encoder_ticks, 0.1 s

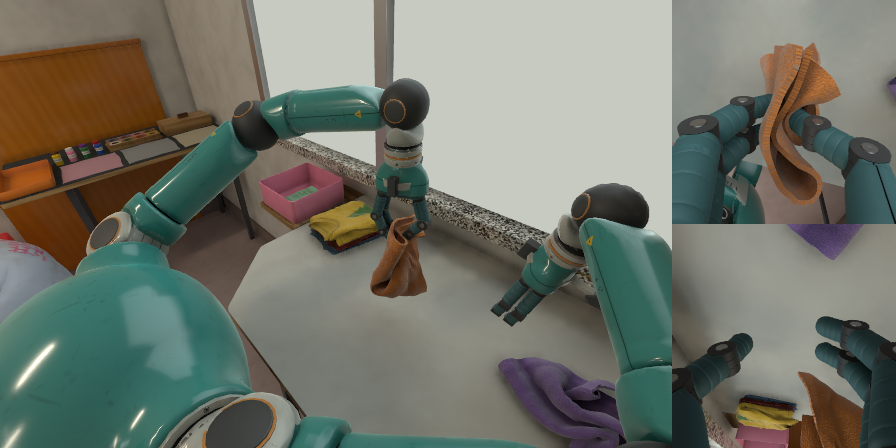R joints 115 83 -63 89 -68 87 29, 581 -263 134, 7 33 -94, -99 -9 -10, 49, tips 0 -33 145, 12 32 146, -12 33 146. L joints 152 32 -82 71 -63 98 0, 497 -74 223, 0 0 -100, 29 -96 0, 4, tips 0 10 144, 12 -11 146, -12 -11 145. Torso joints 275. Base. Camera 105 -405 598, 50 66 -56, 77 -64 -8
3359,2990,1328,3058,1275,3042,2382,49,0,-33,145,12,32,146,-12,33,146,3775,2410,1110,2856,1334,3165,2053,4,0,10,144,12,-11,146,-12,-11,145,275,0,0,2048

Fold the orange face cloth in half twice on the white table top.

3359,2991,1328,3059,1276,3042,2382,49,0,-33,145,12,32,146,-12,33,147,3769,2376,1117,2837,1325,3161,2006,0,0,1,140,12,-4,143,-12,-5,143,275,0,0,2048
